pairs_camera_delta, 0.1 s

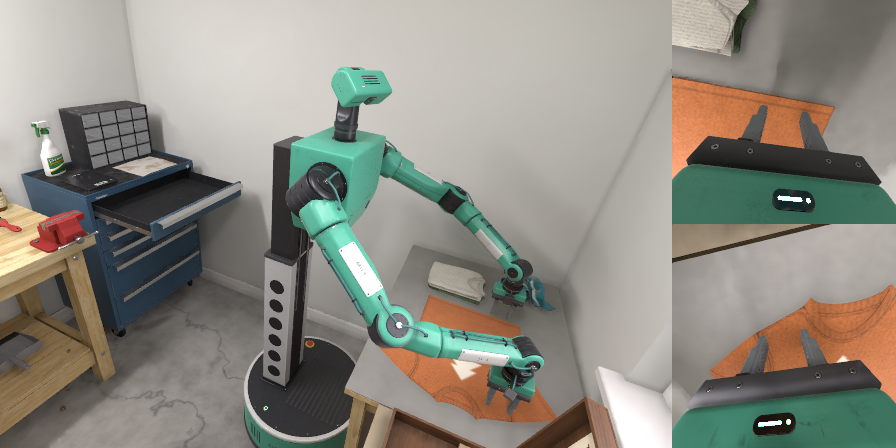R 473 524 1030, -10 88 47, -91 -27 31, 48. L 647 351 1397, -11 87 47, 91 28 -31, 48. Base. Camera 1740, 10 -88 -47

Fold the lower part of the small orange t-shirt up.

R: position x=-1 y=+2 z=+1 | L: position x=+0 y=+2 z=+1 rotation rx=+0.0 ry=-0.1 rz=-0.1 | base forward=+0 left=+0 turn_left=+0.0
